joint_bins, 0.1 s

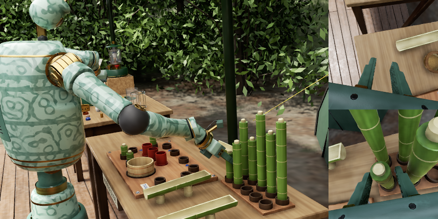R joints 32 61 -50 89 33 -45 -107, 551 -463 103, 70 -16 -69, -24 -97 -1, 45. L joints 116 70 -119 128 96 -107 -36, 426 389 288, 30 37 -88, 79 -62 0, 28. Torso joints 375. Base. Camera -401 -1567 660, 51 83 -23, 84 -54 -8

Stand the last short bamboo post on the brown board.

129 126 128 125 127 129 126 13 128 128 128 128 128 128 128 65 128 128 128 128
